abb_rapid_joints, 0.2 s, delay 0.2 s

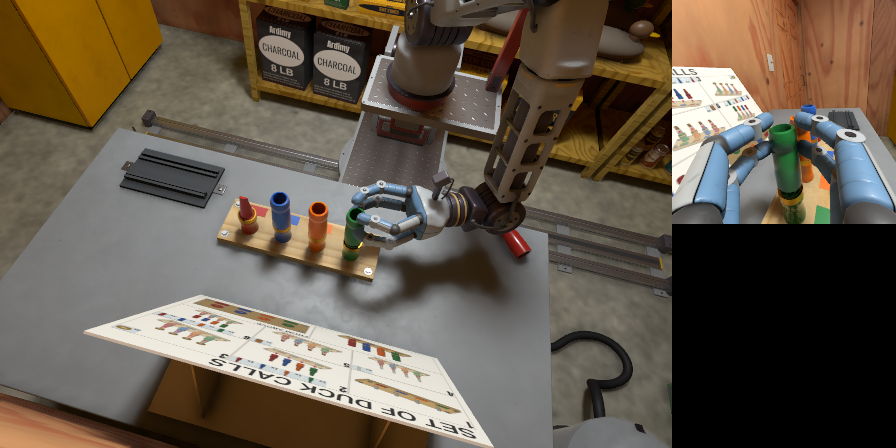R joints -24 45 121 -91 93 -97, 804 -47 1007, 40 -92 5, -91 -40 -11, 22, tips 19 -19 146, 18 19 147, -18 22 147, -18 -22 147. Torso joints 399. Camera 1188 -26 1583, -52 -8 -85, -26 96 6
MoveAbsJ [-23.7,44.9,121.4,-90.6,92.7,-97.2], vmax, fine, tool0;
g_MoveTo 22.1;
Set_thumb [18.9,-18.9,146.4];
Set_index [18.4,19.2,146.6];
Set_middle [-18.4,22.0,147.2];
Set_ring [-18.4,-21.7,147.0];
Set_torso [398.8];

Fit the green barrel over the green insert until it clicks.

MoveAbsJ [-23.7,45.5,121.2,-90.5,92.6,-96.8], vmax, fine, tool0;
g_MoveTo 6.6;
Set_thumb [18.9,-10.2,146.4];
Set_index [18.4,10.9,146.7];
Set_middle [-18.4,20.0,146.2];
Set_ring [-18.4,-21.1,146.2];
